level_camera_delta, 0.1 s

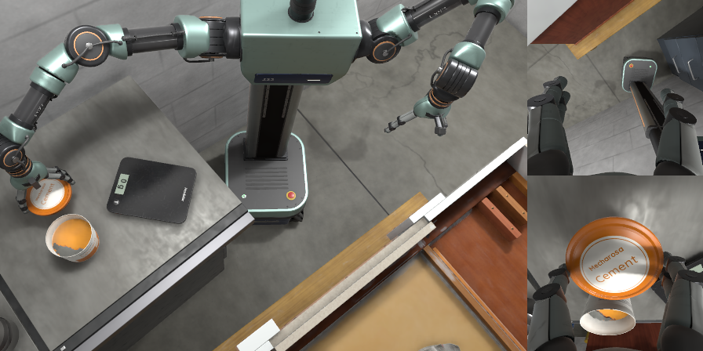R -530 1176 430, 7 99 -8, 73 0 69, 124, tips 0 -72 146, 12 69 147, -12 69 147. L 498 1006 587, 0 100 0, -100 0 -4, 126, tips 0 75 145, 12 -74 147, -12 -74 147. Camera 2235, 7 92 39, 100 -7 0

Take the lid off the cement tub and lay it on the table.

R496547512500501500485t500529505i500476504m500476504 L500500499500500500500
